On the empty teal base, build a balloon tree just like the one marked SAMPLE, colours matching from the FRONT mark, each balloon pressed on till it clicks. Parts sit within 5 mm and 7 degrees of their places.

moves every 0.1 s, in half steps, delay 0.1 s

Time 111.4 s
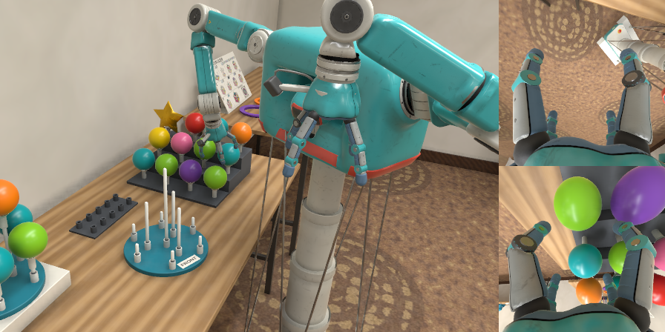C525 R484665631516593532469474591112t500437623i563500623m500562623r437500623e466554649 L531569406500600501437500578126t500573623i573500623m500427623r427500623e597546402

R531480567501484498500
R526494552
R516502531
R506502513
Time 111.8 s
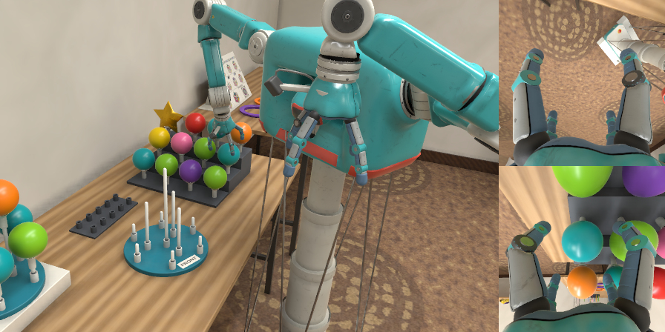C525 R490663643514593534460474588112t500437623i563500623m500562623r437500623e469547651 L532569406500600501437500578126t500573623i573500623m500427623r427500623e597546402

hold
hold
hold
R503522510t500506500i495500500m500495500r505500500
R506544519
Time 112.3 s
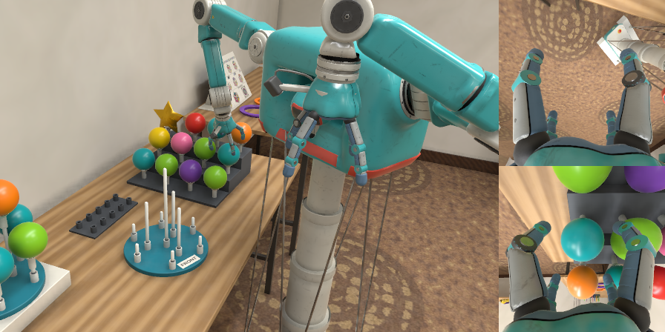C525 R490663644514593534460474588112t500437623i563500623m500562623r437500623e470547651 L531569406500600501437500578126t500573623i573500623m500427623r427500623e597546402

R508552524i495500500m500495500r505500500
R507548522i495500500m500495500r505500500e492546499
R508540518t500501500i495500500m500495500r505500500
R505528510t500501500i495500500m500495500r505500500
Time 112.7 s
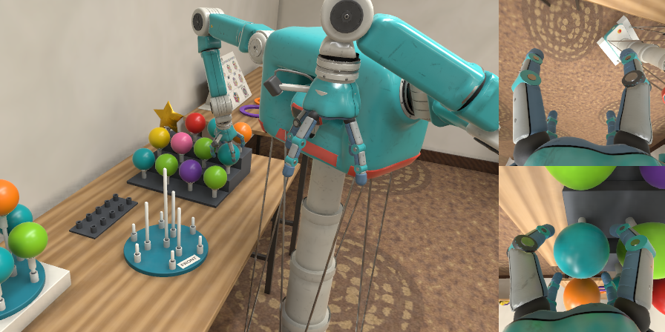C525 R491674649515593534460474588101t500443623i557500623m500557623r443500623e468557652 L531569406500600501437500578126t500573623i573500623m500427623r427500623e597547402

R504514508t500502500i495500500m500495500r505500500
R501504503t500503500i495500500m500495500r505500500
Rt500504500i495500500m500495500r505500500
Rt500504500i495500500m500495500r505500500
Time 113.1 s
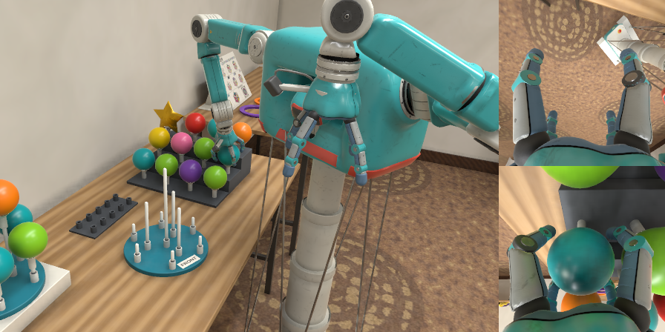C525 R492678650514593534460474588093t500445623i552500623m500551623r448500623e468561652 L531569406500600501437500578126t500573623i573500623m500427623r427500623e597547402

Rt500504500i495500500m500495500r505500500
Rt500504500i499500500m500495500r501500500
Rt500501500m500495500
Rt500504500i492500500m500492500r508500500
R500496500t500510499i483500498m500485498r517500498
R500484500t500516498i476500496m500478496r524500496
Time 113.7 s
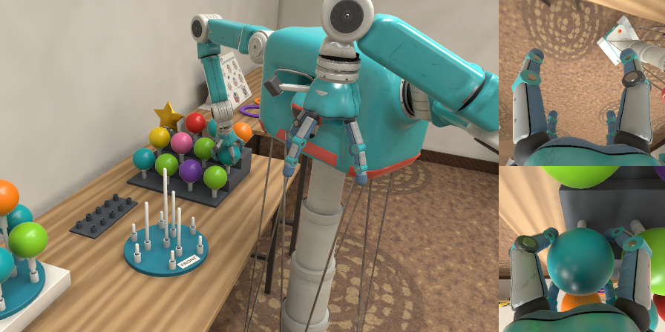C525 R492678650514593534460474588084t500449623i549500623m500546623r451500623e468561652 L531569406500600501437500578126t500573623i573500623m500427623r427500623e597547402

R498472499t500515499
R492460493
R483452483i478500497r522500497
R462446465504502501500
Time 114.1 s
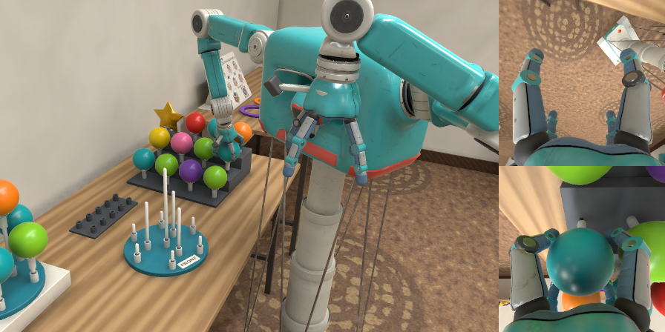C525 R491673649514593534460474588081t500450623i547500623m500545623r453500623e468556652 L531569406500600501437500578126t500573623i573500623m500427623r427500623e597547402

R444444448508502503500
R435448438510502508500
R434454436512502513500
R433458433512502515500
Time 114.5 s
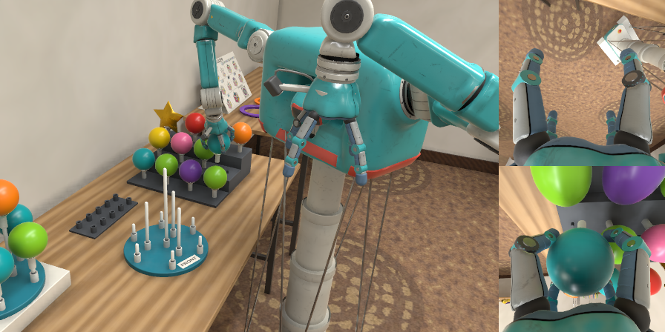C525 R480662639512591539462468587081t500450623i547500623m500545623r453500623e468547650 L531569406500600501437500578126t500573623i573500623m500427623r427500623e597547402

R434464429508502518500
R436474424504502518500
R438484418499502515500
R443492416495502509500
